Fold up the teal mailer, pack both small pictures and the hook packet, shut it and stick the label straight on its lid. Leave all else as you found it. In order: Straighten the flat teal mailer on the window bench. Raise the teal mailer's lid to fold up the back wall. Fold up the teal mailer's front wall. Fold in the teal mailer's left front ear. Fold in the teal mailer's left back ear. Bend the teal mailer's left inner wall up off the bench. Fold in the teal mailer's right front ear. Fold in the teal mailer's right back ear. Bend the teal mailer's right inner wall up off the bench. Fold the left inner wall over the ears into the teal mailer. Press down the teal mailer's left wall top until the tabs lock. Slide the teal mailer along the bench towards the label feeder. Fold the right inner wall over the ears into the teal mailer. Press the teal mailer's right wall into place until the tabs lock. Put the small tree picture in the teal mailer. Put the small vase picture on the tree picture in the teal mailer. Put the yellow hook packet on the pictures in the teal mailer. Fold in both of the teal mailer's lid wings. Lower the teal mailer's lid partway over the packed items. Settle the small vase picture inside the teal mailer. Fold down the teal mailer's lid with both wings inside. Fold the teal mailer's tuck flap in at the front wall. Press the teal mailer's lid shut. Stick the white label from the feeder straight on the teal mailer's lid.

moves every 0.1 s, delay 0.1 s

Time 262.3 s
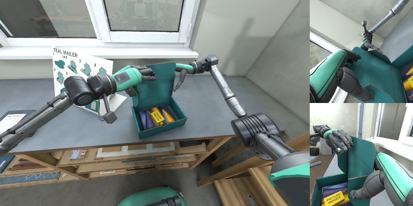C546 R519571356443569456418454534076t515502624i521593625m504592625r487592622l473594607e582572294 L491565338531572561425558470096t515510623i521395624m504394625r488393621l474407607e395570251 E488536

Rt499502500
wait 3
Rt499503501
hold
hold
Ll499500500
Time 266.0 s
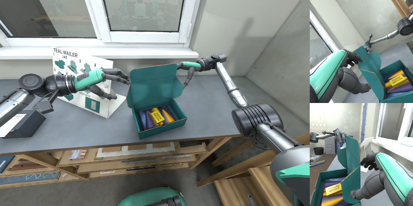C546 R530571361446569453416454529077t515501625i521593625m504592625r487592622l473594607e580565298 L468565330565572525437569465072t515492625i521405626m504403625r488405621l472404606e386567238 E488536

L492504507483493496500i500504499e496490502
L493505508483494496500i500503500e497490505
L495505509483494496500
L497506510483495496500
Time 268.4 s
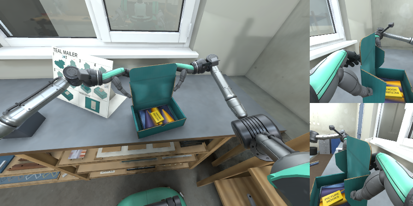C546 R519571357442571459418453534078t514500624i521593625m504592625r487592622l473594607e582573293 L481572345570571495448546428078t515500625i521407625m504407625r488407621l472405607e396564257 E488536

Rt502504501
R500500500 Lt500496500
R503501499499498500500 L504500498500499499500
R506501497499496500500 L508500496500498499500
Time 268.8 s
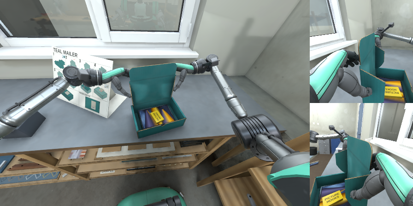C546 R519571357442570459418453534077t515501624i521593625m504592625r487592622l473594607e582573293 L481572345570571495448546428077t514499624i521407625m504407625r488407621l472405607e396564257 E488536

R507503492503496502500t501503500 L510500495499497499500t502496501
R507505486509498503500 L511500494500497500500
R506507483511500504500e517514480 L509502491504497502500t503496501
R506506483512501504500 L508504486508499503500
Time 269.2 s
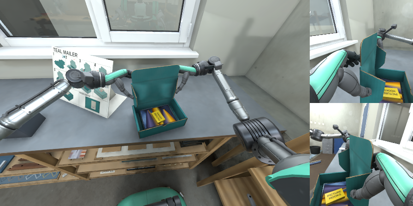C546 R522573353443572461418449526076t516502624i521593625m504592625r487592622l473594607e584574291 L485573343571571498451547426077t513499624i521407625m504407625r488407621l472405607e395564256 E488536

R506507483512500504500 L507506483511500503500t504495501
R505506484511500504500 L507507483512500504500
R503504489507500503500 L506508483512500504500e491500486
Rt500501500 L507508484512500504500t503497500
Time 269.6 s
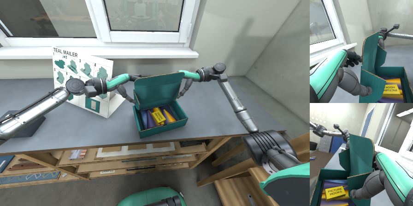C546 R524576347439574473421441518075t515502624i521593625m504592625r487592622l473594607e590579283 L487575337567574509449555434075t515498625i521407625m504407625r488407621l472405607e392565252 E488536

L505505490508500502500
Ri500499501
R500500500 L500500500t501499500
L500500500500500500500t501500500
hold
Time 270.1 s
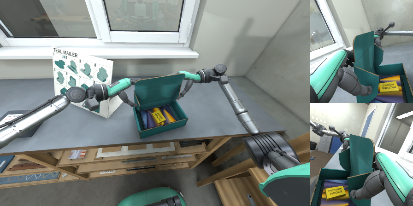C546 R524576347438574474421441517076t515502624i521593626m504592625r487592622l473594607e591580281 L488577334565574516447559439074t516496625i521407625m504407625r488407621l472405607e390565248 E488536

Rt500501501i500498500e492506500 Lt501501500
Re484511500 Lt500501500
Re479513501
Re483510501
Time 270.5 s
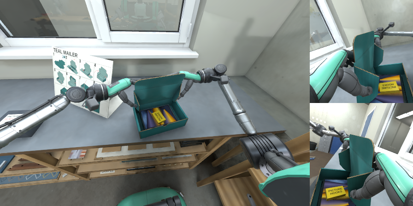C546 R524576347438574474421441517076t515501625i521592626m504592625r487592622l473594607e588582281 L488577334565574516447559439075t516498624i521407625m504407625r488407621l472405607e390565248 E488536

Rt499502500
hold
hold
R505504495504500502500 L504504493504500501500t499500500
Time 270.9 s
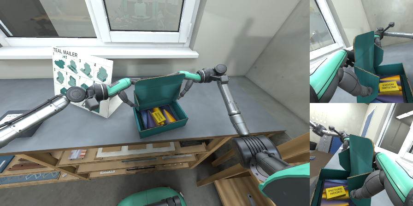C546 R524576347438574474421441518076t515501625i521592626m504592625r487592622l473594607e583585281 L488577334565574516447559439076t516499624i521407625m504407625r488407621l472405607e390565248 E488536

R510508489508500503500 L507508487508500503500
R511511485512500504500t499501499i501499499 L508512483512500504500
R508512483514500505500 L507513483514500505500
R506514483515500505500 L506515483515500505500
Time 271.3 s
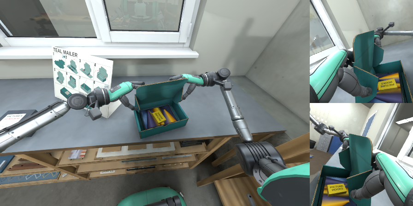C546 R527579344436574481423437512076t515502625i521593625m504592625r487592622l473594607e585588276 L490579330562575523445563445077t514499624i521407625m504407625r488407621l472405607e389565245 E488536

R505516484515500505500t500501500i501497501 L505516485515500505500t501499500
R505517486515499505500 L505517486514500505500
R504517487514499505500i500496501 L505517488513500505500
R502511492509500503500t502501501 L504511493509500503500t501499500
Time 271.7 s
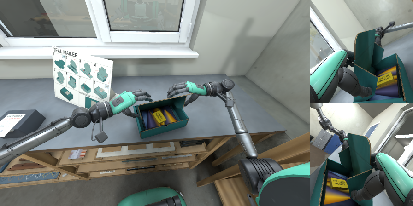C546 R529585338430572497428430497077t514501624i522594625m504592625r487592622l473594607e586594266 L492586324557572539441569459077t514499624i521407625m504407625r488407621l472405607e387568240 E488536

R500505497503500501500t502502501 L502504497
Ri500496501 Lt502498500
Ri500496501
hold
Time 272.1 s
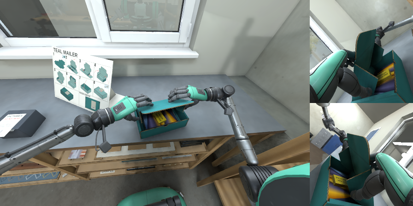C546 R530587336428570502430429491077t514501624i521593625m504592625r487592622l473594607e585596262 L492588323555571545439570464077t514500624i521407625m504407625r488407621l472405607e387569238 E488536

R503500501t502499500i500498500m500502500r500502500l500501500 L497498499t502500501i500498500m500498500r500498500l500498499
R516497507498500498500 L480494494498499500500t502506501i500493500m500492500r500492500l500494497
R529495515496500496500r500502500l500501500 L464490490496497500500t502512499i500491500m500487500r500490500l500490495
R523494517496500494500t500499500i500498500 L468487494495495501500t500512498i500493500
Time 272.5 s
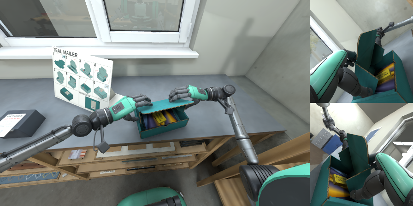C546 R532587337429570501430429492078t516500624i521593625m504594625r487594622l473595607e586595263 L490588322555571544439570463082t516501625i521404625m504405626r488404622l473405607e385566237 E488536

R508497516496500493500t499499500 L484486500495495501500t499507499i500494499r500494500l499494497
R498499515496500492500i499499501 L493485506495494502500r500495500e497490502
R497499516496500492500 L494487508495492502500t499500500e501502500
R493498520496500490500 L496482511494489503500
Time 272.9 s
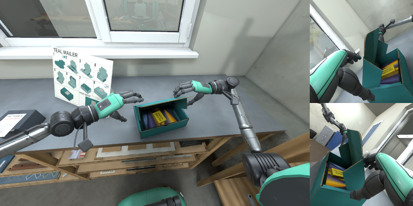C546 R538586344436576497424435496079t516499624i521593625m504594625r487595622l473596607e589589271 L480583321551575543441566454096t516512623i521395624m504394626r488394622l472396602e381559232 E488536

R487498525495499486500i500499500 L496477515493486504500
R482498530495499484500 L496472519492484504500
R479500532495499483500i501500500 L495471521491483504500
R472505530499498486500i501501500 L496471521491483505500
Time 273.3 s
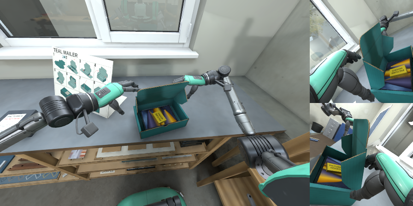C546 R534586354450586490413450500079t516499624i520593626m504594625r487595622l473596607e586582283 L478574327538581543447558438096t515512623i521394624m504394625r488393622l472396602e384564236 E488536

R465511525505496489500 L496472520491483505500
R460517518511495493500 L496473519491483505500
R459521511514494498500 L496472519491483505500
R466522502512493500500 L501472520491483505500
